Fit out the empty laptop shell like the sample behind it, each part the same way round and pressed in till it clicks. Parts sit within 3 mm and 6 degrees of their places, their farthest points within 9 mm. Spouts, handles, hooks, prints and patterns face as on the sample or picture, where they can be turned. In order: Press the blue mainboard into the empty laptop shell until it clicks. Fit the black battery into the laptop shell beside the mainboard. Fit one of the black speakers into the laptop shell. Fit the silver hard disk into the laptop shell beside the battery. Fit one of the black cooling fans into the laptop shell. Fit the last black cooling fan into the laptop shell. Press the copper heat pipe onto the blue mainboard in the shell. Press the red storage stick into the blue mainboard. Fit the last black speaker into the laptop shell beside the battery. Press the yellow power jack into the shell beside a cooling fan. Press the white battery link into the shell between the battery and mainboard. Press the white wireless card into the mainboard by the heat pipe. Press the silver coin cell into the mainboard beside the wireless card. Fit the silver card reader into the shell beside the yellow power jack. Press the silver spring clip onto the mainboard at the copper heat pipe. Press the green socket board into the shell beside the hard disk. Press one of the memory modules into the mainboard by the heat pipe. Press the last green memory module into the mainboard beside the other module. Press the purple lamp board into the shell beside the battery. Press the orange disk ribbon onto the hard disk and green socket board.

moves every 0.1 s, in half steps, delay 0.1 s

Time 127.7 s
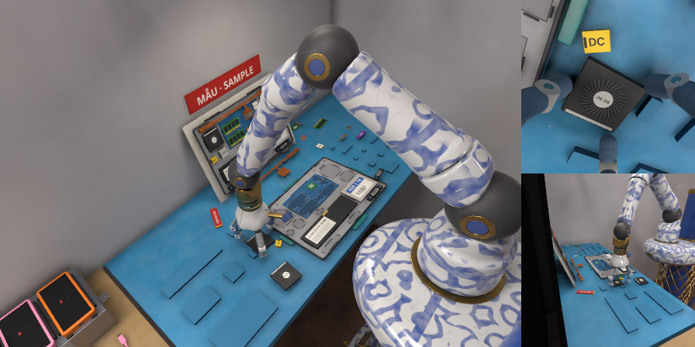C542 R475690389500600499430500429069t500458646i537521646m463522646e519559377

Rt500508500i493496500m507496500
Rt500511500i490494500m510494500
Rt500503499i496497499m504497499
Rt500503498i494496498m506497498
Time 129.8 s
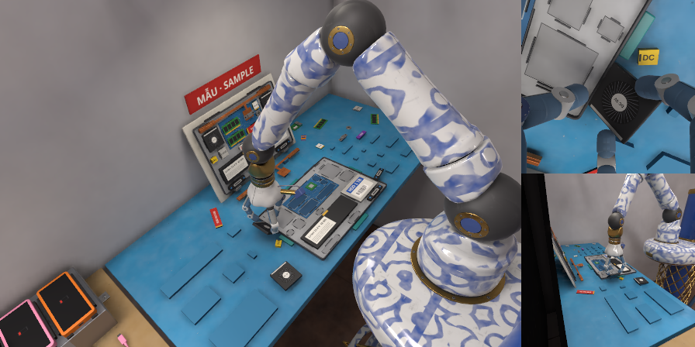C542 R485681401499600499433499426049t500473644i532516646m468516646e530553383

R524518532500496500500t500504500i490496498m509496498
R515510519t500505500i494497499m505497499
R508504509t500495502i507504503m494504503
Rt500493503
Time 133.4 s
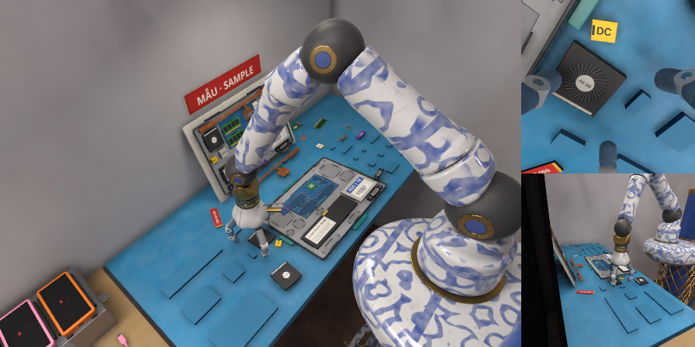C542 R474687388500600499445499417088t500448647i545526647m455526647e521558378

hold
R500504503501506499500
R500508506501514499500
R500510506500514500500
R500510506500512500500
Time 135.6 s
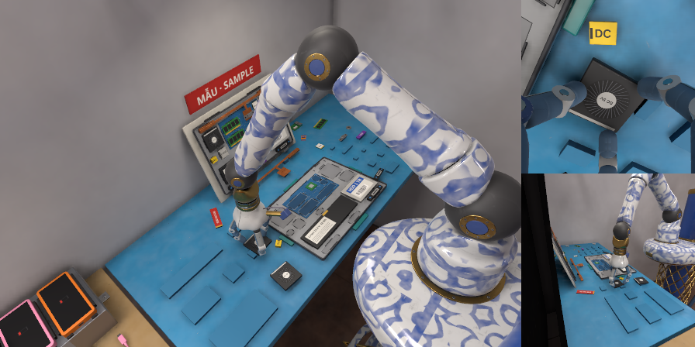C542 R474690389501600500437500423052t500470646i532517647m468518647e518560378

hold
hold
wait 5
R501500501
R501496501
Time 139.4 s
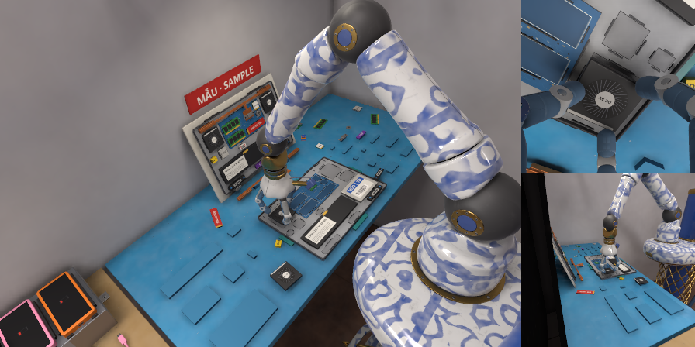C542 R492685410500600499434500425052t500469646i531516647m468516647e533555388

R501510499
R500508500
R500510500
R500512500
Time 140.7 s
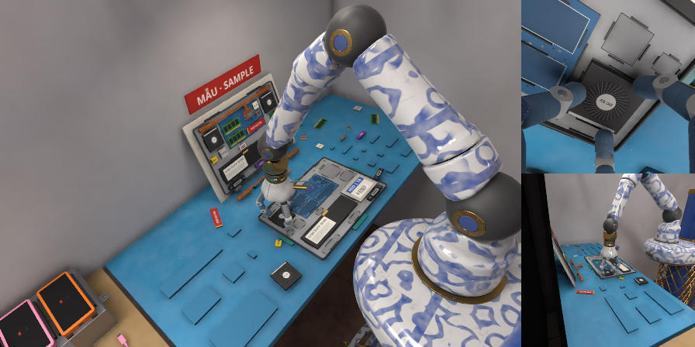C542 R492688409500600500434500425050t500470645i531514646m468514646e531557389

R499490499t500489501i504506500m497506500
R499492499t500489501i505507500m496506500
Rm496505500
Rt500497500
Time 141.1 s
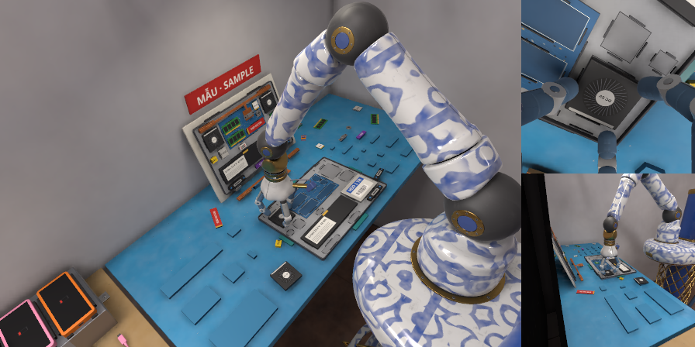C542 R492687409500600500434500425061t500461646i533519646m466519646e532556389

hold
R500494500
R501488499t500499500i501500500m499500500
R502484490
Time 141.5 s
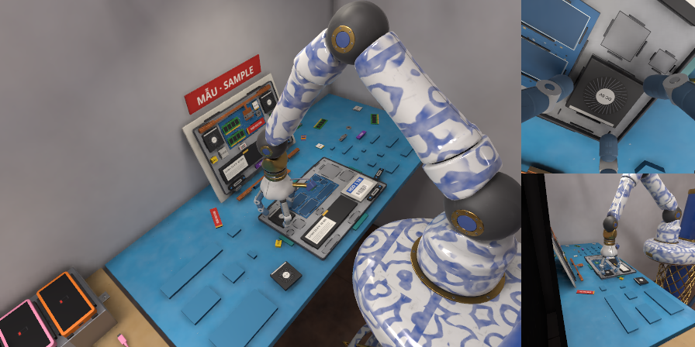C542 R492686409500600500434500425067t500459646i536521646m464521646e532556389

R501482477500502500500
R499486460500504500500
R500492443500506500500
R502494428500506500500
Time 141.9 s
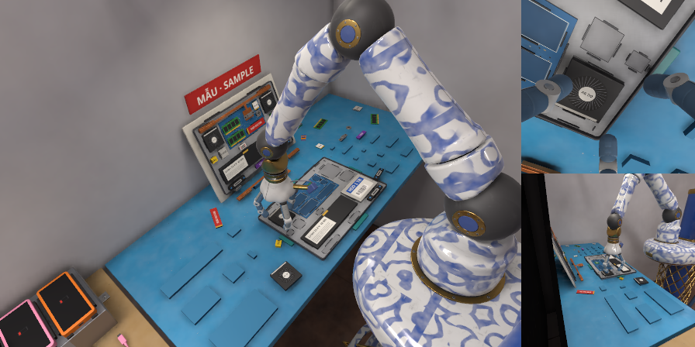C542 R492683403500600500433500426068t500458646i536521646m464521646e533552385

R501494415500506500500
R500496408500506500500
R500500408499506499500
R501504409499506499500
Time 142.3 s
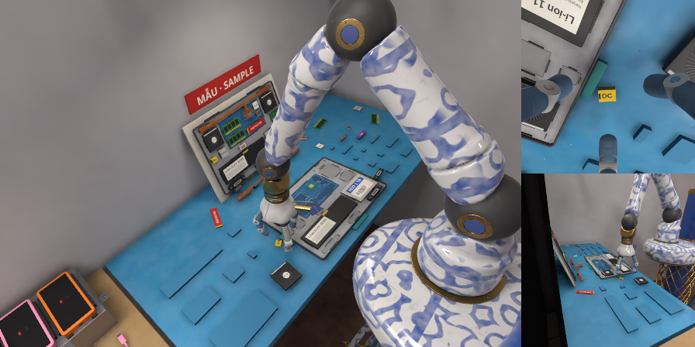C542 R492682384500600500429500429068t500458646i536521646m464521646e530547374

R501504412
R501502424500506500500
R501500439
R502498458497504500500
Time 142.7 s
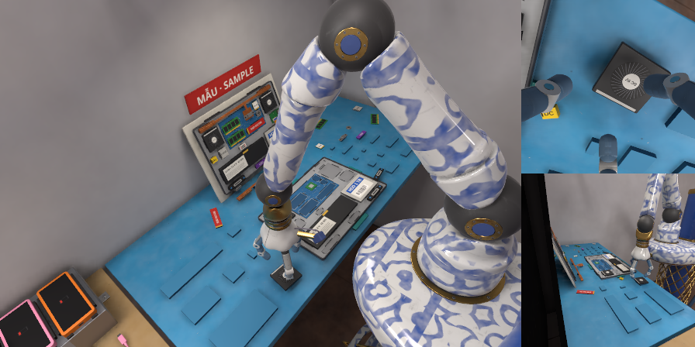C542 R493682367501600501426501433068t500458646i536521646m464521646e526545363

R501498475
R501500489
R499500496500500500500
hold
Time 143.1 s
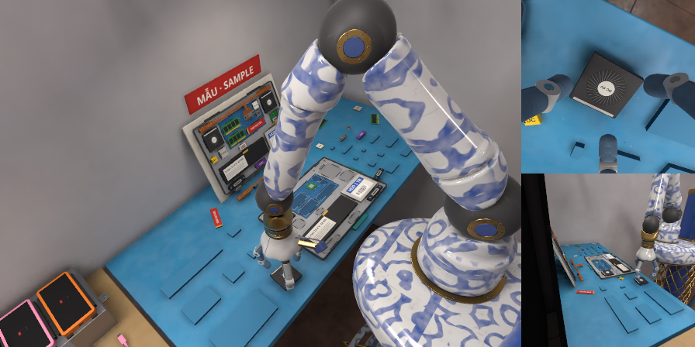C542 R493682362501600500425500434068t500458646i536521646m464521646e525545359

hold
R501508501
R500516500
R500520500
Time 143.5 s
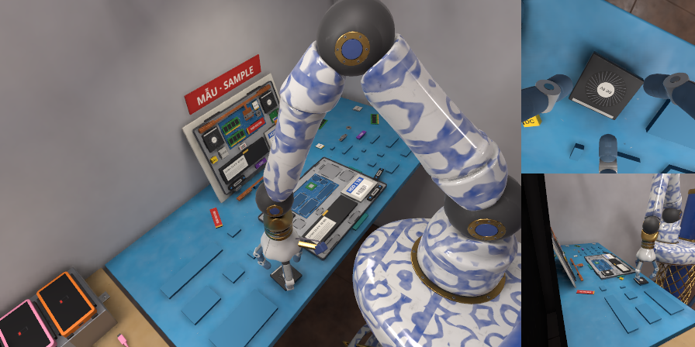C542 R493683362501600500425501434068t500458646i536521646m464521646e524545359

R500518500
R500516500
R500512500
R500508500
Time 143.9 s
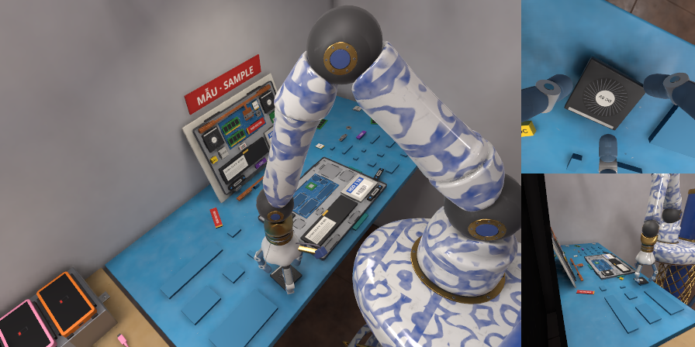C542 R493687362501600500425501434068t500458646i536521646m464521646e521548360

R500504500
R500502500
hold
hold
Rt500502500i498499500m502499500
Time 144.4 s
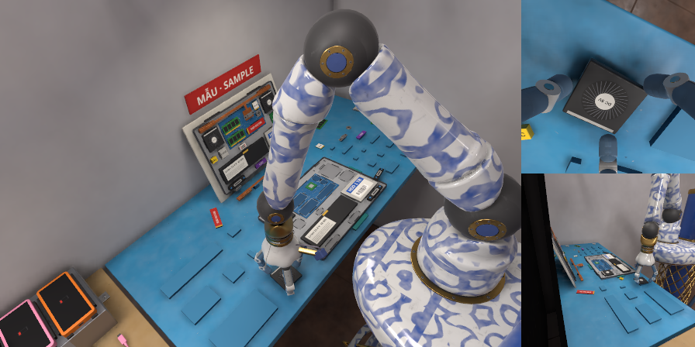C542 R493688362501600500425500434068t500458646i536521646m464521646e520549360

Rt500508500i493496500m507496500
Rt500512500i490494500m510494500
Rt500512500i490494500m510494500
Rt500502500i497499500m503499500
Rt500502499i493497498m507497498
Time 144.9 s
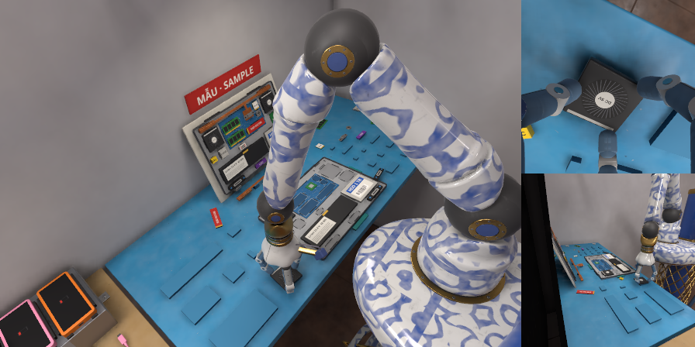C542 R493688362501600500425500434054t500468647i532517647m468518647e520548360

Rt500504498i489495496m511495496
Rt500505498i488494496m512494496
Rt500506498
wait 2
R501500501
R501496501
R500492500
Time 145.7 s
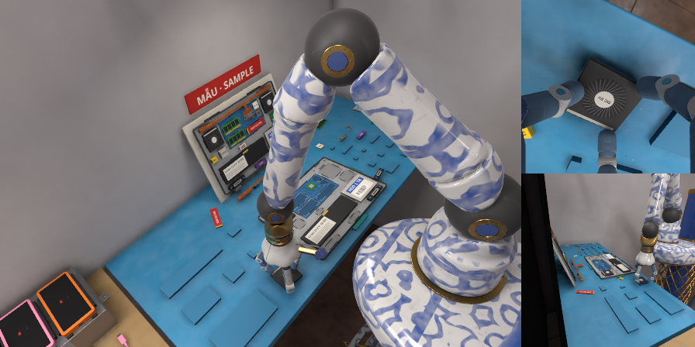C542 R493688362501600500425500434053t500468646i532517647m468517647e520549360

R500490500
R504488510
R509486522
R517480539
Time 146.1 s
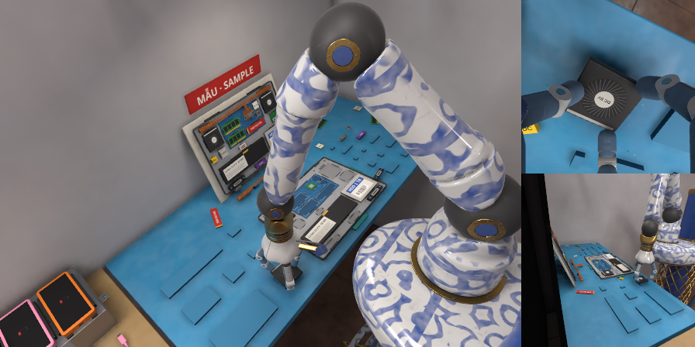C542 R493685363501600500425500434053t500468646i532517647m468517647e522547360

R524474553500498500500
R531476569500496500500
R537482582
R539490587500498500500
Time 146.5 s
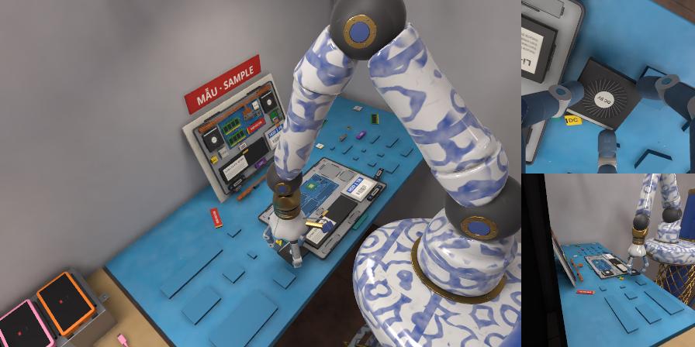C542 R499681376500600500426500432053t500468646i532517647m468517647e530544367

R537492588500496500500e535500544
R538494590
R539496587501498499500
R539498587500498500500
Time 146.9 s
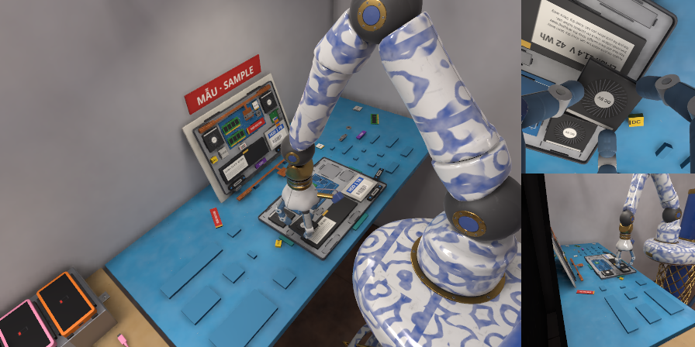C542 R507679395500600499428500431053t500468646i532517647m468517647e539543378

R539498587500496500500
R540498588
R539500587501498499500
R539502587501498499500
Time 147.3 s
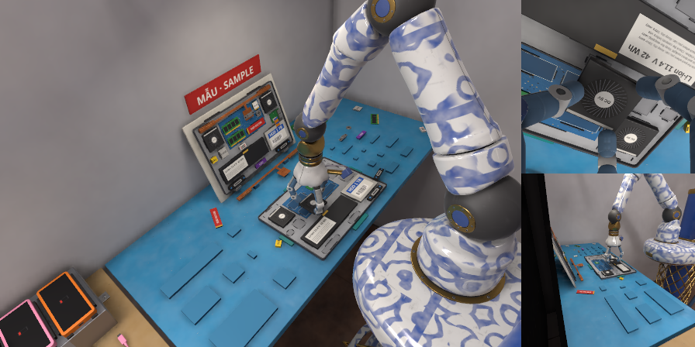C542 R515679414500600499429499429053t500468646i532517647m468517647e547546388

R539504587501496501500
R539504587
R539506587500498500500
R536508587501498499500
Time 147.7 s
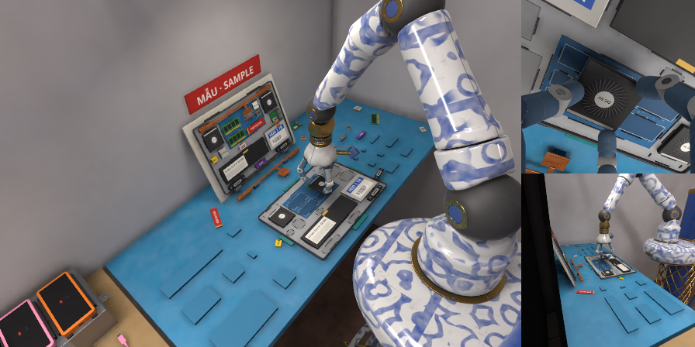C542 R524680433500600499431499428052t500470646i532516647m468516647e555551397

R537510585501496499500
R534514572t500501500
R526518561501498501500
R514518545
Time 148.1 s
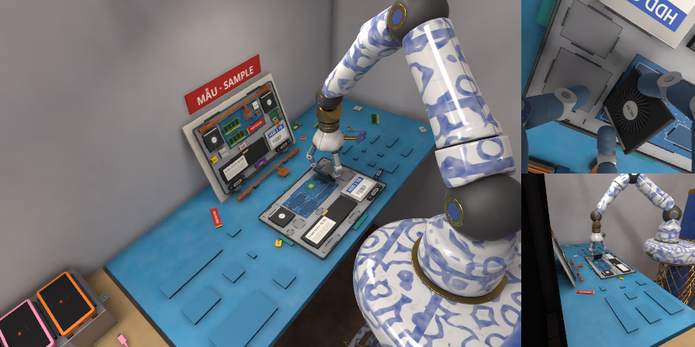C542 R532682450500600497433498426045t500474644i536515647m477513644e561558406

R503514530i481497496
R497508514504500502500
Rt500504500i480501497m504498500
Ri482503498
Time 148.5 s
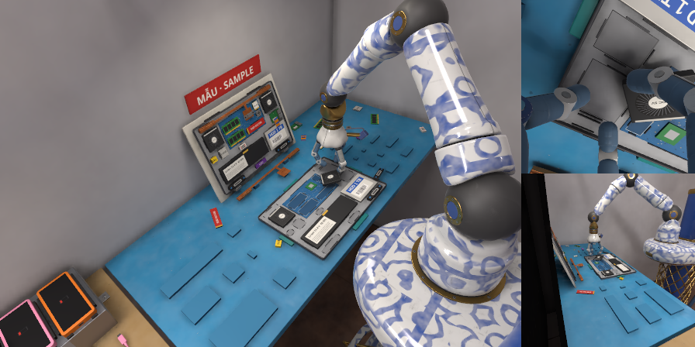C542 R534684455500600498434499425038t500474644i532506645m480511643e564562409

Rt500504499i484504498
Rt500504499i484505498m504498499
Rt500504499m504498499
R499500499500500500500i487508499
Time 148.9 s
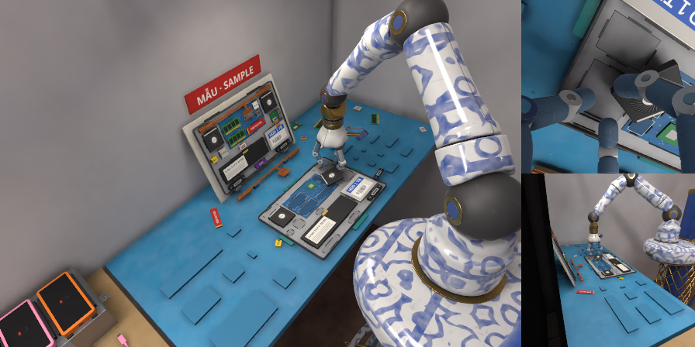C542 R534684456500600499434499425025t500480644i524499642m485509643e564562409

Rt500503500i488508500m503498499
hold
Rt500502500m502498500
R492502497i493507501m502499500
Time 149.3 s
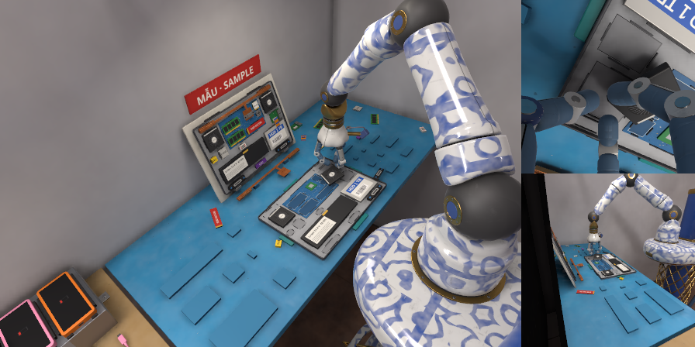C542 R535684456501600499434499425016t500483643i517498641m488507642e564562409

R492500494t500488503i510516506m487507505
R491498487497500497500t500482504i518522506m482511505
R490496477495500494500t500479503i524527504m479512504
R487496465492502494500t500484501i521527500m484509501
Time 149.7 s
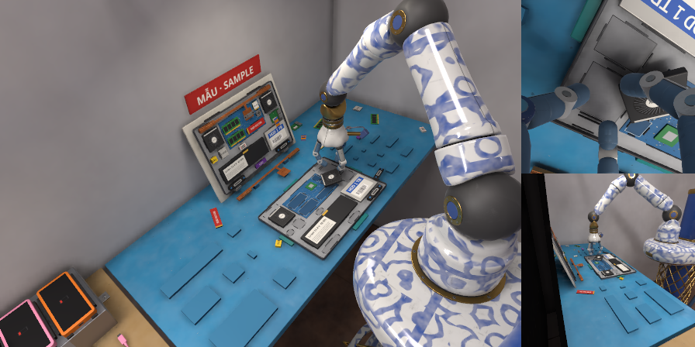C542 R535683454502600497434500425044t500470647i532507647m476514646e563562409

R486496455489502491500i513521498m490506500
R490494444489500488500i502507499
R490494439491500490500i493495500
R490494436491500490500i491491501
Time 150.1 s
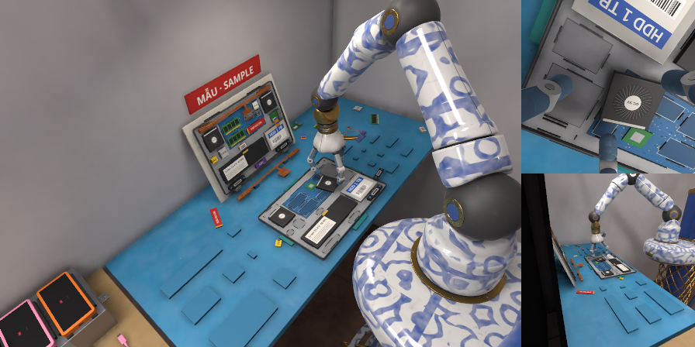C542 R533682444510599490434499425076t500458647i546530646m464521647e559560406

R490492439488500490500i493492501
R490492439488500490500i496496500
R492492437489500488500
R492490437489500488500
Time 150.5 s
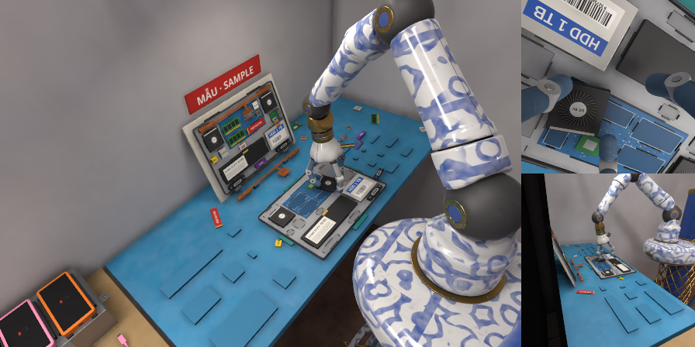C542 R531681430517597483434498425069t500458647i537522647m463521647e555557403

R490492439488500490500
R490492439488500490500
R491492443488500490500
R492494453489500488500
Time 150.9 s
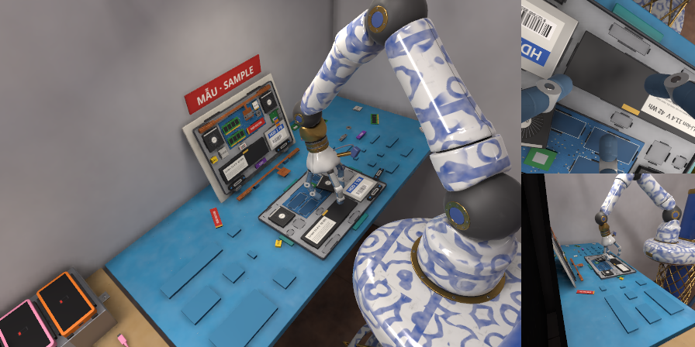C542 R529679416525594475434498425069t500458647i537521647m463521647e550555399

R496496466491500490500
R495496477492500494500
R498498486
R500500494499500499500
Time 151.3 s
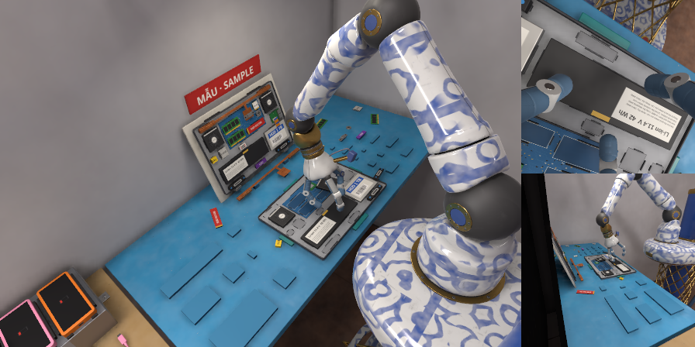C542 R528678409531590470434497425069t500458647i537521647m463521647e547555398

hold
hold
R501500504501508501500
R501500510503516503500
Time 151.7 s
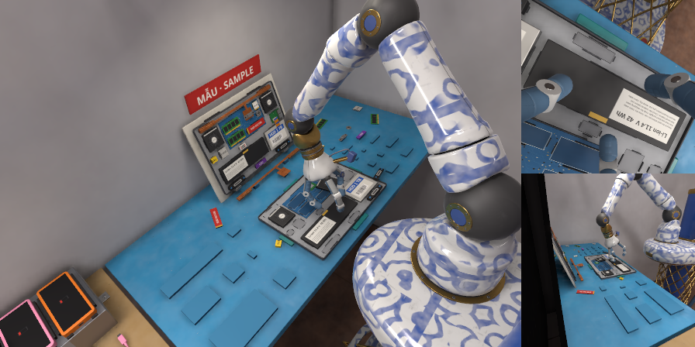C542 R528678409531590469433498426069t500458647i537521647m463521647e547555398

R502500514505524506500
R502502520508532506500
R502502526511536506500
R501502531511536506500
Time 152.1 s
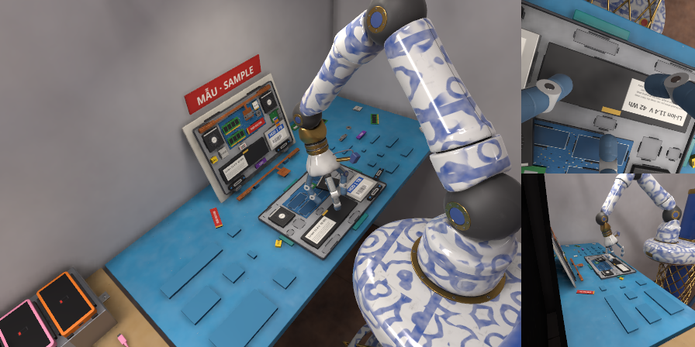C542 R529678413521592468419498441069t500458647i537521647m463521647e550555399

R501502531511534506500
R501504531511536506500
R501504531513536505500
R501502531511534503500
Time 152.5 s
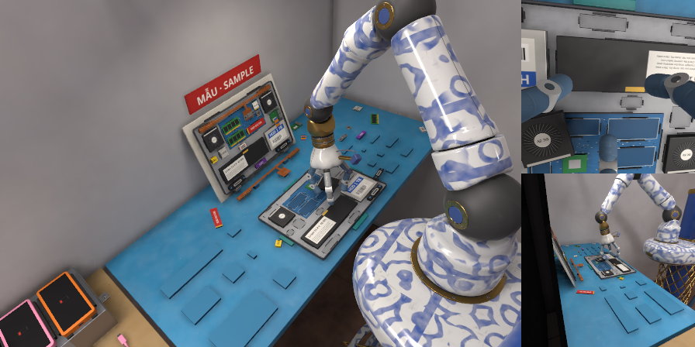C542 R528679420509596472406499465069t500458647i537521647m463521647e554554400

R501502531511536503500
R501504531513536502500
R500504530513536502500
R500502530513536499500
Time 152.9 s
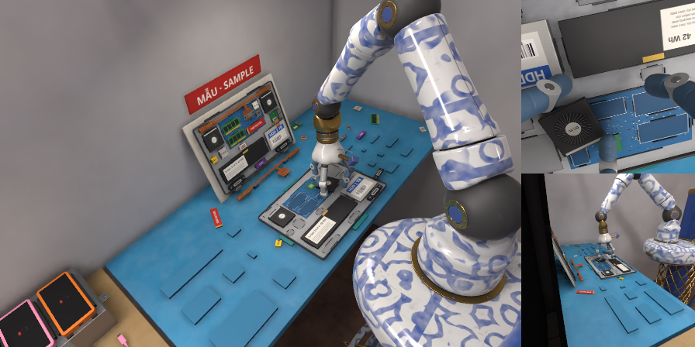C542 R528680427501598479400499491069t500458647i537521647m463521647e555553400

R501502531513534499500
R501502531513534499500
R500502530511536498500
R500502530513536496500
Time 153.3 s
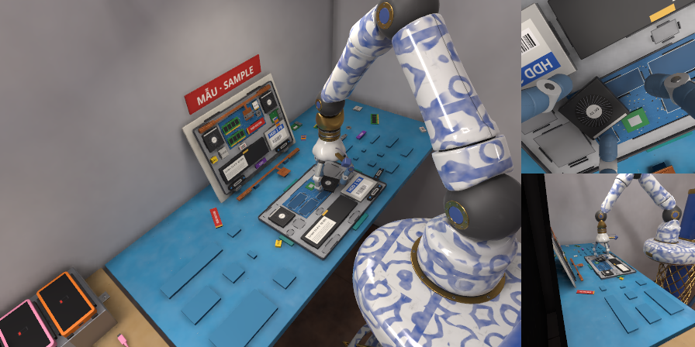C542 R528681434498599489402500518069t500458647i537521647m463521647e554553399

R499504525513536496500
R499502520510534496500
R499500514507526496500
R500500508506516497500
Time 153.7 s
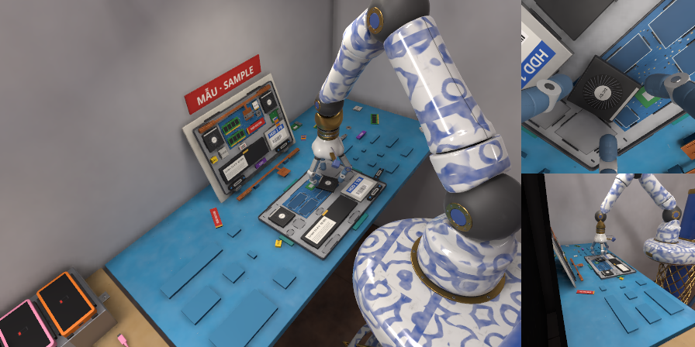C542 R528681439499600497410500543069t500458647i537521647m463521647e550553397

hold
hold
hold
R500508500
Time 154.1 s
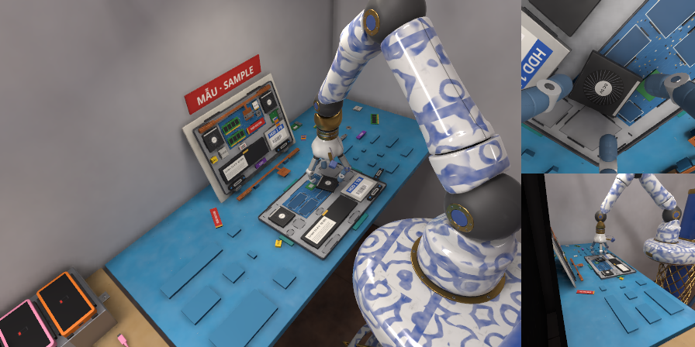C542 R528681440499600499412500547069t500458647i537521647m463521647e548553397

R501516499501500499500
R500520497
R499520499
R500516500
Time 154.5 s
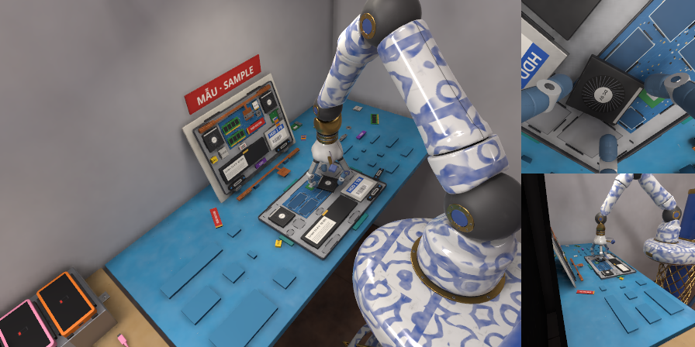C542 R528685440500600499412500547069t500458647i537521647m463521647e547554398

R501512501
R500508500
R500504500
hold
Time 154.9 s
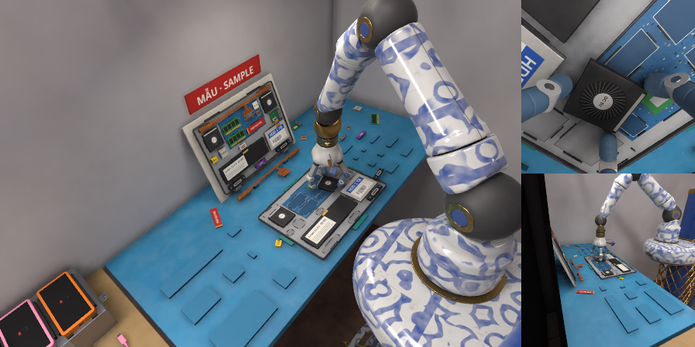C542 R528687440500600499412500547069t500458647i537521647m463521647e546556399

Rt500504500i498499500m503498500
R500500500t500509500i493496500m507496500
Rt500513500i490494500m511494500
Rt500507500i493496500m508496500
Rt500503498i497498499m504497498
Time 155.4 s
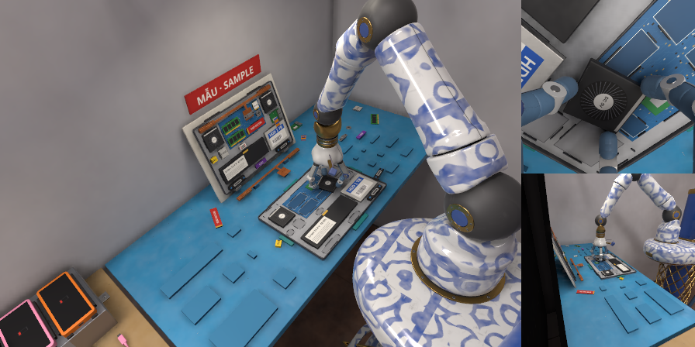C542 R528687440500600499412500547060t500463648i534519647m467519647e546556399

Rt500505497i494497498m506496497
hold
Rt500508499i491496498m509496498
Rt500507499i490495498m510495498
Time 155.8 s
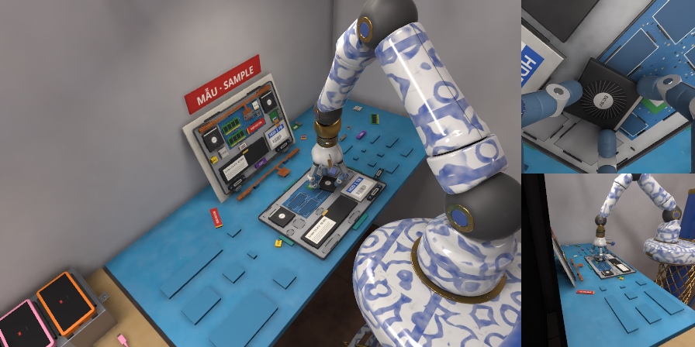C542 R528687440500600500412500547054t500468645i532517646m469517646e547556399

Rt500506499i489495497m512495497
Rt500507498i488494496m513494496
hold
R500500500
R500496500
R500492500
R501490501
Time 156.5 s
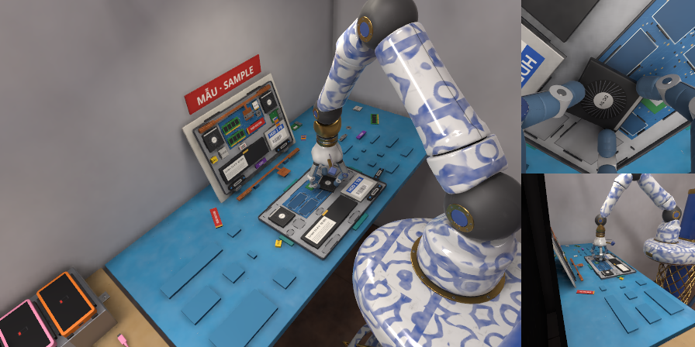C542 R528687440500600499412500547052t500469646i532517646m469517646e547556399

R502488509500504500500
R506486522500510500500
R511482536499516499500
R513482550499520499500
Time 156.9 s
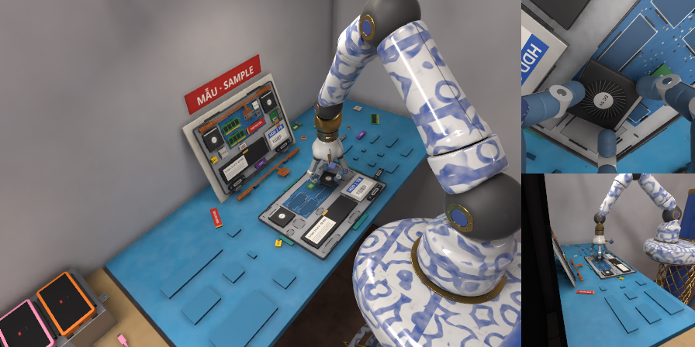C542 R529684443500600499414500551052t500469646i532517646m469517646e547555399

R515494554500524500500
R515508552501524499500
R511512539501518499500
R506510524500510500500
